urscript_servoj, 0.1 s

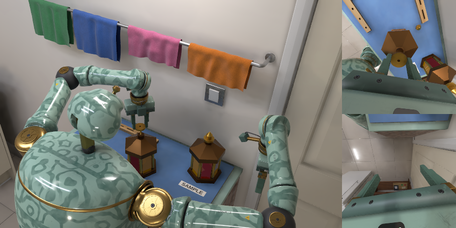R joints 128 76 -98 104 -132 140 -127, 411 -435 273, 0 -1 -100, 98 20 0, 110. L joints 113 26 -87 103 146 -119 -14, 440 80 247, 0 0 -100, 75 -66 0, 40. Torso joints 317. Base. Camera -446 -561 1119, 70 39 -60, 52 -86 4
servoj([2.2341, 1.3334, -1.7131, 1.8119, -2.3088, 2.4450, -2.2130]) # right
rq_move(0) # right
servoj([1.9769, 0.4617, -1.5163, 1.7968, 2.5451, -2.0687, -0.2390]) # left
rq_move(162) # left
set_torso([0.317])
set_base([0.000, 0.000, 0.0000])

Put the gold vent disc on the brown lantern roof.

servoj([2.2337, 1.3338, -1.7130, 1.8111, -2.3080, 2.4445, -2.2135]) # right
servoj([1.9575, 0.4655, -1.5154, 1.8097, 2.5172, -2.0556, -0.2408]) # left
rq_move(176) # left
set_base([0.000, 0.000, -0.0001])
